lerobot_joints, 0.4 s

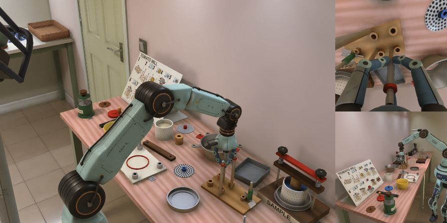R joints 63 41 75 7 61 -56, 266 -540 114, 0 -1 -100, 99 -17 0, 7, tips 0 -12 146, 10 5 146, -10 5 145. Torso joints 293. Base. Camera -914 -175 1043, 87 -9 -49, -11 -99 0
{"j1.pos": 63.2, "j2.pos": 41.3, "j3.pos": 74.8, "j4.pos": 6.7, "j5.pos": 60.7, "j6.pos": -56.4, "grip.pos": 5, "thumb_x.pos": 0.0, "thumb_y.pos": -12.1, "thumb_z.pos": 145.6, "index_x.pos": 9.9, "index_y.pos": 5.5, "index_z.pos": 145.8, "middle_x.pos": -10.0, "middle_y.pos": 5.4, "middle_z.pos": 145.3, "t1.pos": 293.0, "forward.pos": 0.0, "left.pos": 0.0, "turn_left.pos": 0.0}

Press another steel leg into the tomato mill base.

{"j1.pos": 63.5, "j2.pos": 39.1, "j3.pos": 73.1, "j4.pos": 6.4, "j5.pos": 64.7, "j6.pos": -56.2, "grip.pos": 0, "thumb_x.pos": 0.0, "thumb_y.pos": -1.6, "thumb_z.pos": 140.3, "index_x.pos": -4.1, "index_y.pos": -2.9, "index_z.pos": 137.4, "middle_x.pos": 3.4, "middle_y.pos": -2.2, "middle_z.pos": 137.1, "t1.pos": 293.0, "forward.pos": 0.1, "left.pos": 0.1, "turn_left.pos": 0.0}
